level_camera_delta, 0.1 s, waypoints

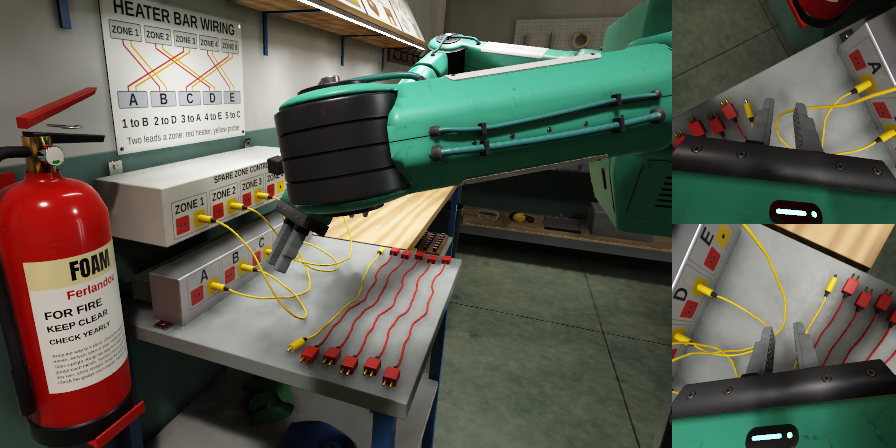R 60 279 991, -12 87 49, 97 1 24, 23. L -90 285 688, -43 87 -24, -50 0 87, 23. Base. Camera 424, 1 30 95, 100 -3 0

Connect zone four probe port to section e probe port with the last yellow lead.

R528512536500519500500 L515522487500483499500 B501500500
